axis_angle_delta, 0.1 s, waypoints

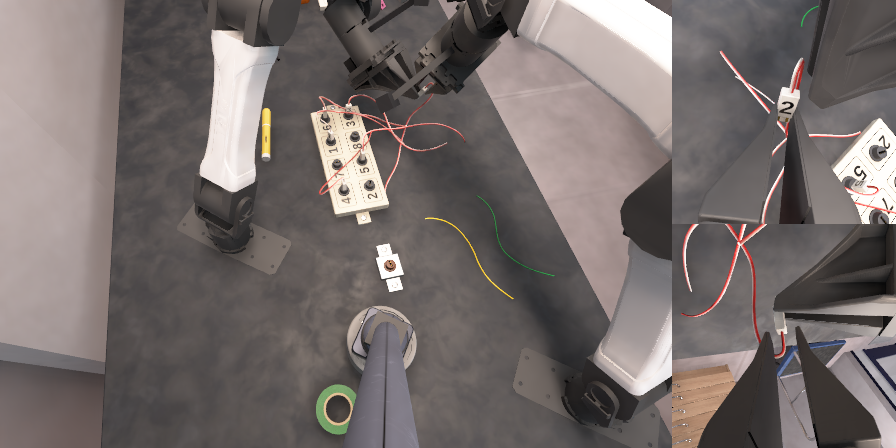R 383 95 149, 51 20 -84, 23 90 36, 17. L 400 111 117, -24 -77 -59, -97 19 15, 10. Camera -105 25 593, 40 19 -90, 43 -90 0

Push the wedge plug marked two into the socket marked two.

right position: 0.5 -0.1 -1.3; rotation: -0.46 0.17 0.87 1.1; gripper: 1.8
left position: 0.0 0.0 -0.1; rotation: 0.73 -0.54 -0.41 0.4; gripper: 0.0
